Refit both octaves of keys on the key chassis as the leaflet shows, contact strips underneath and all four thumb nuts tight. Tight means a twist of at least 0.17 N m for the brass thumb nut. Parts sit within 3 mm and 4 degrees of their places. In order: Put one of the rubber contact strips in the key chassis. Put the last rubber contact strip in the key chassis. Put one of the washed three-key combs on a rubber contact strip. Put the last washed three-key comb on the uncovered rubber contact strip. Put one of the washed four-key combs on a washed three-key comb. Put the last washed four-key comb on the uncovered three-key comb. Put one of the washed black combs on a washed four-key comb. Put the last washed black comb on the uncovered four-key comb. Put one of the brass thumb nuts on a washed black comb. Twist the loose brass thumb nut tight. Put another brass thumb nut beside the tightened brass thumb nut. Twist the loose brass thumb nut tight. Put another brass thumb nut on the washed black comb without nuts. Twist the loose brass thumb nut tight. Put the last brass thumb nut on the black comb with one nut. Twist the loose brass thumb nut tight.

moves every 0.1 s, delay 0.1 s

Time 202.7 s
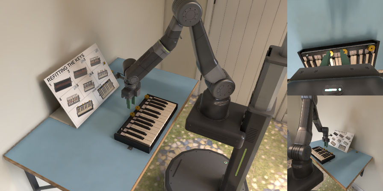C540 R480732511499600499548501587037e537601504

R488499559500484501500
R488500560500484501500
R488500560500484501500
R489499559501484501500
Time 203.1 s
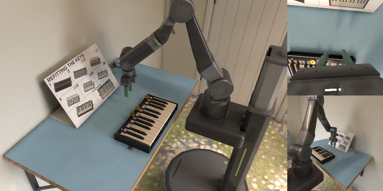C540 R474731536498600498527503596046e533603516

R489500559501484502500
R488499559500484502500
R488500559500484502500
R489500559501484501500
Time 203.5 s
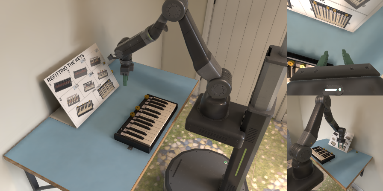C540 R469731562497600497504503600046e528608529

R488499559501484501500
R486499559501484502500
R484499558501484502500
R480499555501483502500
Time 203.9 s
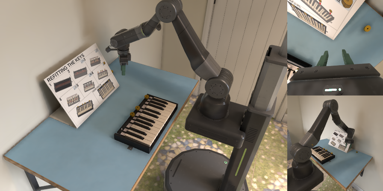C540 R463731587496600496480503598046e523616543

R474500552501483502500
R465502545501484502500
R460506536501485502500
R467517523501488502500
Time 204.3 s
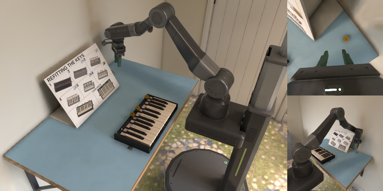C540 R452731609494600495456502590046e516630556

R480528512500493502500
R491528503500497501500
R497521500
R499510499
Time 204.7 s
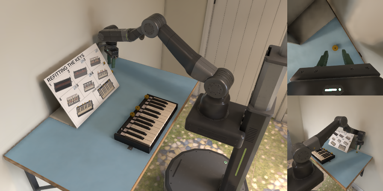C540 R442741616493600494445501584046e508645562

hold
hold
R501499499
hold
hold
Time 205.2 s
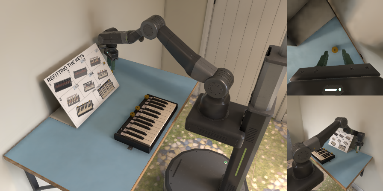C540 R441744616493600495445501584046e507646562

hold
hold
R501499498
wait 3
R501503499
R501508499
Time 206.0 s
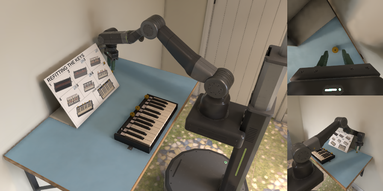C540 R442744616493600495445500584046e508646562

R501514499501500500500
R500516499
R500514498
R500510499
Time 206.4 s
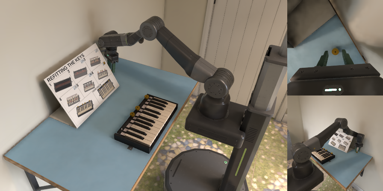C540 R442749616493600496445500584046e506648562

R501506499
hold
hold
R500498500500500501460
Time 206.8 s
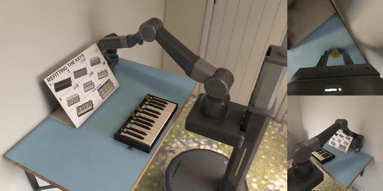C540 R441752616493600496445500584046e506650562

R500499500500500500460
R501499499500500500460
hold
R501498499500500500460
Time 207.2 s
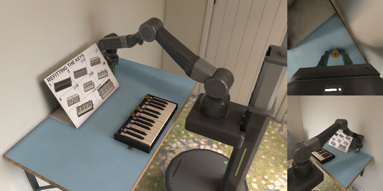C540 R441752616493600495445500584031e506650562

R500499500500500500476
hold
hold
R501499499
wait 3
